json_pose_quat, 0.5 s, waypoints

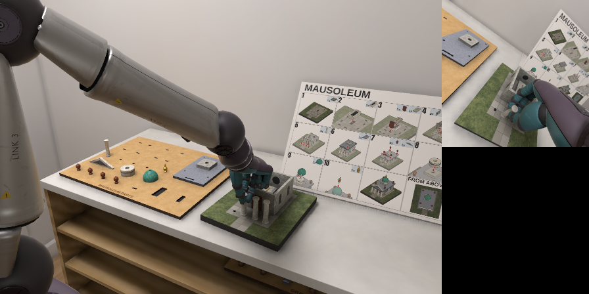R 494 -163 69, 5 4 -100, 100 -7 5, 0, tips 15 40 124, 24 57 125, 6 51 124, -10 43 56, -22 42 51. Base. Camera -121 -458 486, 79 46 -40, 50 -86 0
{"arm": {"position": [0.494, -0.163, 0.069], "rotation": [0.003, 0.731, 0.682, 0.033], "gripper": 0.000, "thumb": [0.015, 0.040, 0.124], "index": [0.024, 0.057, 0.125], "middle": [0.006, 0.051, 0.124], "ring": [-0.010, 0.043, 0.056], "little": [-0.022, 0.042, 0.051]}, "base": [0.000, 0.000, 0.000]}

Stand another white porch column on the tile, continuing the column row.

{"arm": {"gripper": 0.015, "thumb": [0.015, 0.032, 0.124], "index": [0.023, 0.065, 0.126], "middle": [0.006, 0.063, 0.125], "ring": [-0.010, 0.041, 0.060], "little": [-0.022, 0.042, 0.054]}}
